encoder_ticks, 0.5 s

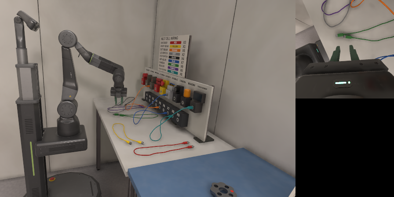R joints 6 9 103 26 65 -88, 402 -7 946, 13 39 -91, 95 -32 0, 30. Torso joints 346. Base. Camera 71 -1287 1328, 39 89 -25, 92 -38 7
2119,2150,3222,2345,2785,1047,30,346,0,0,2048

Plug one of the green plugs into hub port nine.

2049,2282,3120,2317,2970,590,30,346,0,0,2048
